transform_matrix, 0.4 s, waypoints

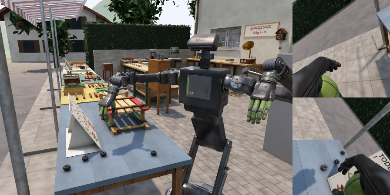R 558 -322 190, 0 0 -100, 99 15 0, 44, tips 15 18 124, 23 76 125, 6 76 125, -10 40 66, -22 39 60. L 383 384 311, 0 0 -100, -100 9 0, 96, tips 15 12 123, 21 -106 124, 4 -106 125, -13 -107 122, -28 -104 102. Base. Camera 1264 529 592, -75 -61 -25, -63 78 0
right matrix: -0.150 0.989 -0.002 0.558 0.989 0.150 0.005 -0.322 0.005 -0.001 -1.000 0.190; gripper: 0.044; thumb: 0.015 0.018 0.124; index: 0.023 0.076 0.125; middle: 0.006 0.076 0.125; ring: -0.010 0.040 0.066; little: -0.022 0.039 0.060
left matrix: -0.086 -0.996 -0.002 0.383 -0.996 0.086 -0.004 0.384 0.004 0.002 -1.000 0.311; gripper: 0.096; thumb: 0.015 0.012 0.123; index: 0.021 -0.106 0.124; middle: 0.004 -0.106 0.125; ring: -0.013 -0.107 0.122; little: -0.028 -0.104 0.102
base: 0.000 0.000 0.000

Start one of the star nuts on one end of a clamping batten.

right matrix: 0.079 0.997 -0.006 0.631 0.997 -0.079 -0.005 -0.288 -0.005 -0.005 -1.000 0.143; thumb: 0.015 0.017 0.124; middle: 0.006 0.077 0.125
left matrix: -0.086 -0.996 -0.001 0.384 -0.996 0.086 -0.004 0.384 0.004 0.000 -1.000 0.311
